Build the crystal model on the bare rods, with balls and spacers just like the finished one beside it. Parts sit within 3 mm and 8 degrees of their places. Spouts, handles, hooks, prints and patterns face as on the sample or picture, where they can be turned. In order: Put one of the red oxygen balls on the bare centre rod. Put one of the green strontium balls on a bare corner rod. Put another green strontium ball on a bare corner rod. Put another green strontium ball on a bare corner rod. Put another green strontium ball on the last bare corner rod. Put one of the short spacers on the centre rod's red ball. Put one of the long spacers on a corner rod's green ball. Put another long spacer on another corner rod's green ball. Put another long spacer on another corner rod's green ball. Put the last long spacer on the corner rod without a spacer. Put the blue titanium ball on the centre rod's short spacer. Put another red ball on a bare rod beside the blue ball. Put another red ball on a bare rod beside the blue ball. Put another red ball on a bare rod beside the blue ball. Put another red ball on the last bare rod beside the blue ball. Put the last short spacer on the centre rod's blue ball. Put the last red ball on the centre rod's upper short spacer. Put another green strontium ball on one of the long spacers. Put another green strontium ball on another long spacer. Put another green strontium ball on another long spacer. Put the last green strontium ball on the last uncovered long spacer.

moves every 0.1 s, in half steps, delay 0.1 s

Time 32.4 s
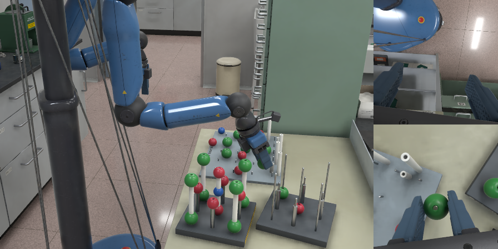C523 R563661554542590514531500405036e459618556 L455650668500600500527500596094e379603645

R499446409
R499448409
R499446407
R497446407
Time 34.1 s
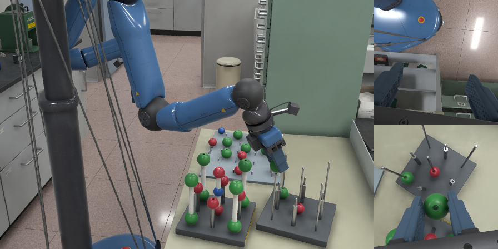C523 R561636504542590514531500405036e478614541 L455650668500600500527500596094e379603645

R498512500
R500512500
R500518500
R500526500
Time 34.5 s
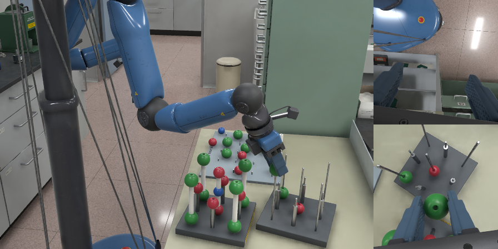C523 R561639504542590514531500405036e478614542 L455650668500600500527500596094e379603645

R500538500
R500550500
R500566500
R500576500
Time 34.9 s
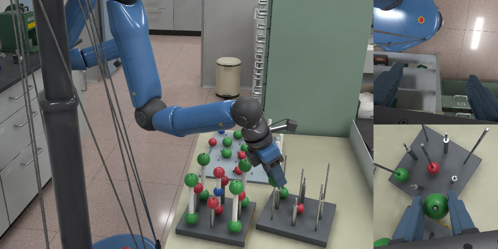C523 R561649504542590514532500405037e476615543 L455650668500600500527500596094e379603645

R500580500
R500580500
R500568500
R500554500
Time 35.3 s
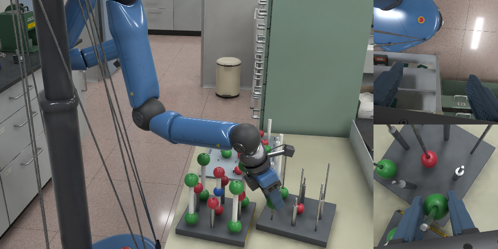C523 R561667504542590514531500405036e474616545 L455650668500600500527500596094e379603645

R500538500
R500524500500500500510
R500512500
R500504500
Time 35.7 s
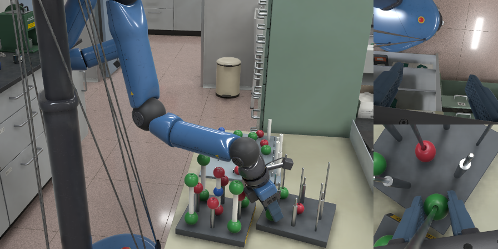C523 R561674504542590514532500405036e474616545 L455650668500600500527500596094e379603645

hold
hold
hold
R500486500
R500470500
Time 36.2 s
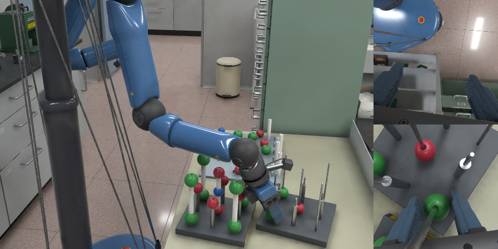C523 R561675504542590514531500405047e474616545 L455650668500600500527500596094e379603645

R500446500
R500424500
R500406500
R500398502
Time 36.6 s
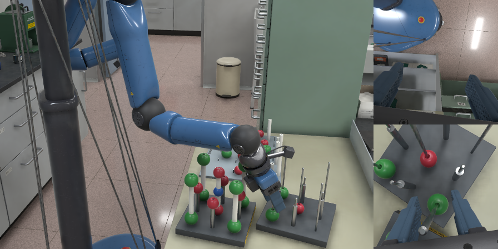C523 R561663504542590514531500405047e474616545 L455650668500600500527500596094e379603645

R499396504500498500500
R498402510500496500500
R494422527502496500500
R489442547502494499500
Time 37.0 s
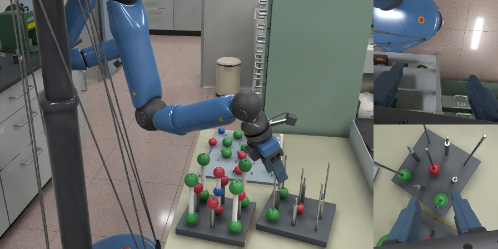C523 R561641505542590514532499405047e476615543 L455650668500600500527500596094e379603645

R483468572500492498500
R478490591500492498500
R474508601502492499500
R474520603503490497500
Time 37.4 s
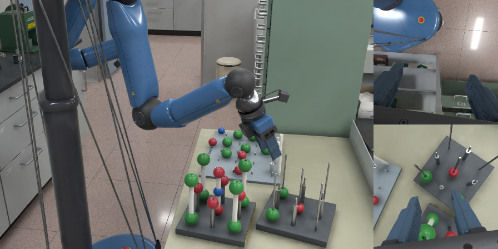C523 R558633520542589516537499407047e472616548 L455650668500600500527500596094e379603645

R474528599503490497500
R474532599503490497500
R474532599503488497500
R474532599502488499500
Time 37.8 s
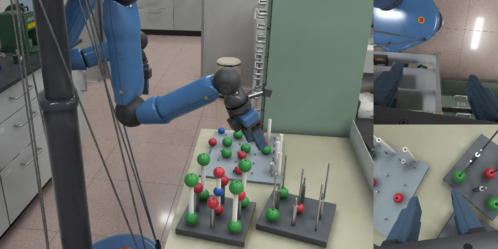C523 R552638543543588520544500410047e458618557 L455650668500600500527500596094e379603645

R476532599503488497500
R474532599503490497500
R474532599503490497500
R476532599503488497500
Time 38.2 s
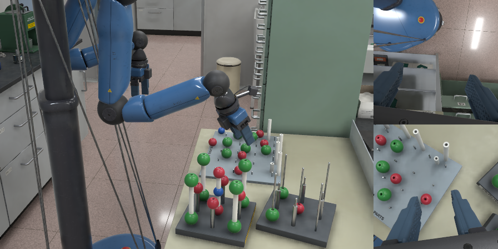C523 R546646565543587525551500414047e445617558 L455650668500600500527500596094e379603645

R476534599502490499500
R475538597502490499500
R476546591503490497500
R481552580503492497500
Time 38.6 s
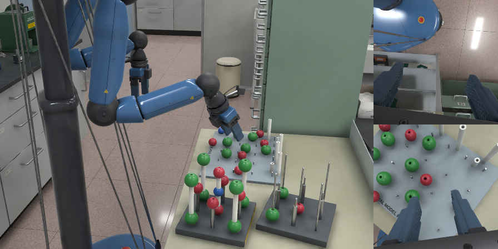C523 R541653587542586529558500418047e439616552 L455650668500600500527500596094e379603645

R486556558
R493552537502496500500
R498540518
R499526506
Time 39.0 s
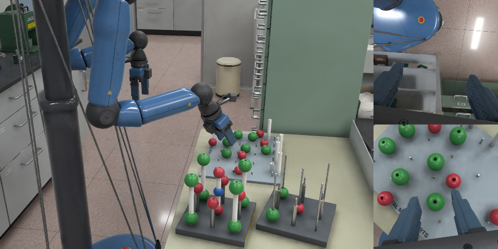C523 R537665600542585532561500421047e440616548 L455650668500600500527500596094e379603645

R500512502
hold
R500500500
hold
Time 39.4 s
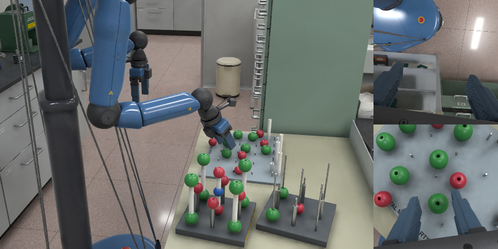C523 R537669601541585533562500421047e440616548 L455650668500600500527500596094e379603645

R500502498
R500514498
R500528498
R500538500
R500540500
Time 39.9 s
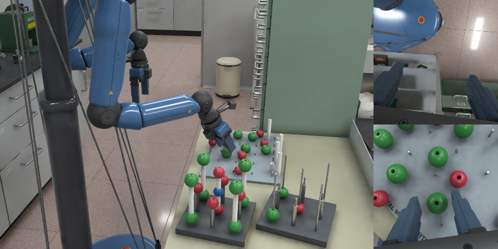C523 R537672601541585533562500421047e441616548 L455650668500600500527500596094e379603645

R500528500
R500514500
hold
hold
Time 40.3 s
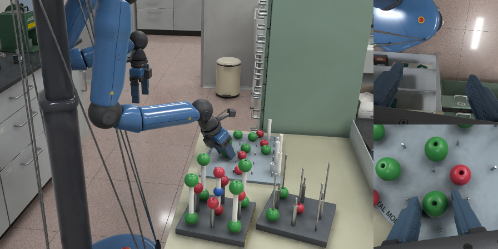C523 R537678601541585533562500421047e441616549 L455650668500600500527500596094e379603645

R500500500500498498484
hold
R500500498500500500500
hold
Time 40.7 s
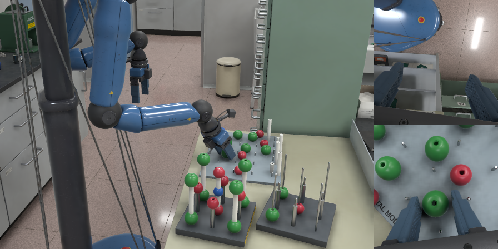C523 R537679601542585533562500422047e441616549 L455650668500600500527500596094e379603645

hold
hold
hold
R500500502500500500494
hold
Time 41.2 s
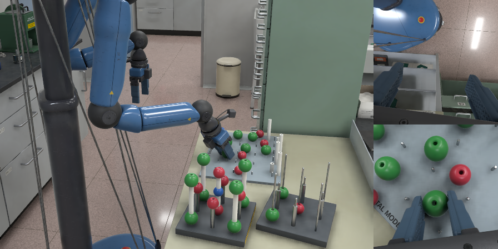C523 R537679601542585533562500422036e441616549 L455650668500600500527500596094e379603645

hold
hold
R500488500
R500472498
R501448496
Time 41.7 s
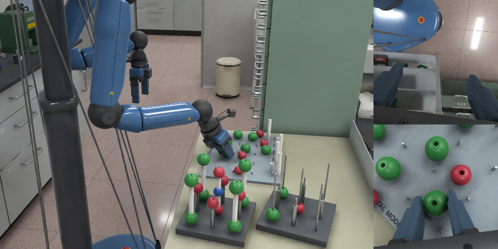C523 R537678601542585533562500422036e441616549 L455650668500600500527500596094e379603645

R502428492
R509414481
R515408471
R520410458
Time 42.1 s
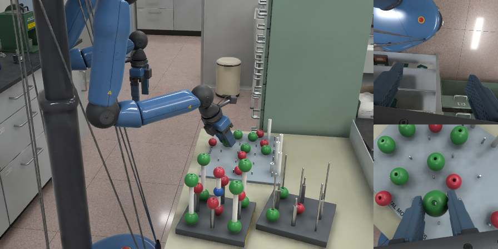C523 R538663599542585533562500422036e440616549 L455650668500600500527500596094e379603645

R526420444
R533432432
R539444423
R540456417
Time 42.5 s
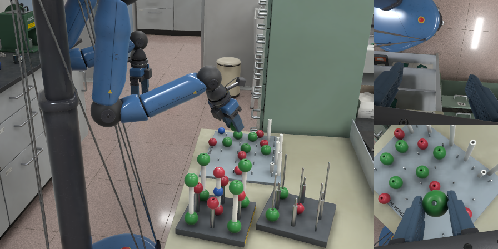C523 R543645587542585533562500422036e443616554 L455650668500600500527500596094e379603645

R541466413
R542474409
R545482406
R545488406
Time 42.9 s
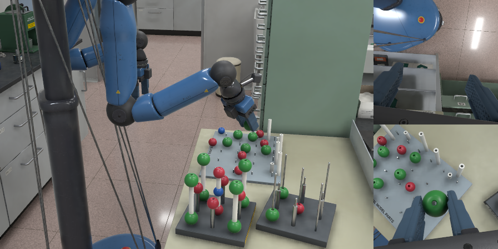C523 R552636568542585533562500422036e455618557 L455650668500600500527500596094e379603645

R545492406
R543494405
R543496407
R543498407
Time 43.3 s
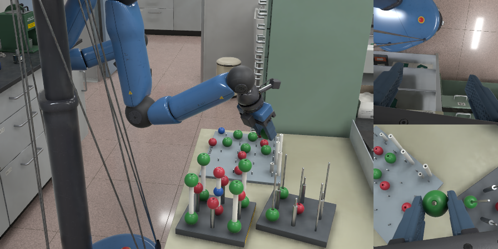C523 R562634547542585533562500422036e469617553 L455650668500600500527500596094e379603645

R543498407
R543496405
R543496405
R545496408
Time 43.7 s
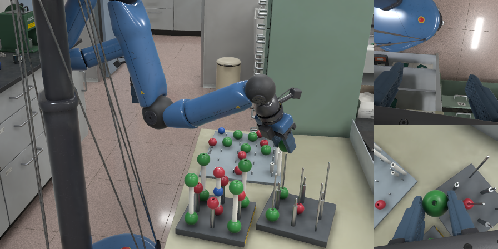C523 R572634526541585533563500422036e483613543 L455650668500600500527500596094e379603645

R545496408
R542496409
R536498416
R531502429
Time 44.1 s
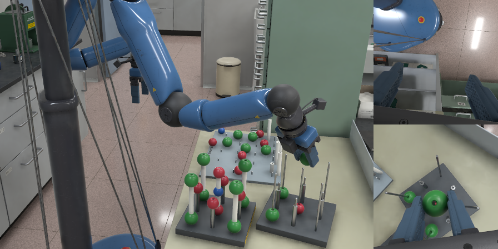C523 R581633505541585534563500422036e495606530 L455650668500600500527500596094e379603645

R526508444
R516512467
R508512483
hold
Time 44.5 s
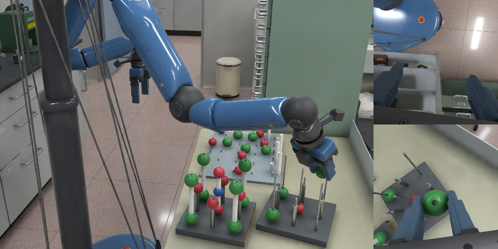C523 R587635492541585533562500422036e501599522 L455650668500600500527500596094e379603645

R500500498
hold
hold
R498508501
R497514503
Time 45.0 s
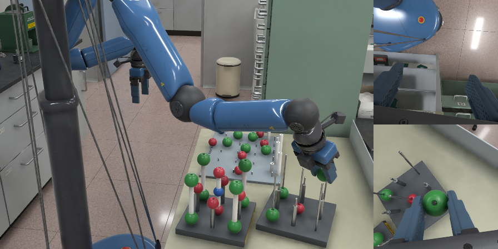C523 R588636492542585533562500422036e502599522 L455650668500600500527500596094e379603645

R500514502
R500514500
R500518500
R500526500
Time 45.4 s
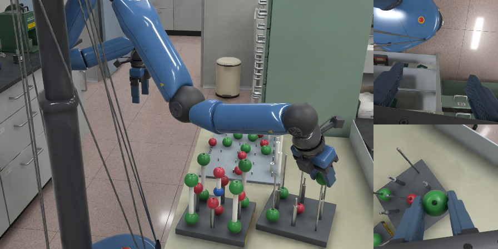C523 R587639492542585533562500422036e501599522 L455650668500600500527500596094e379603645

R500538500
R500550500
R500564500
R500576500
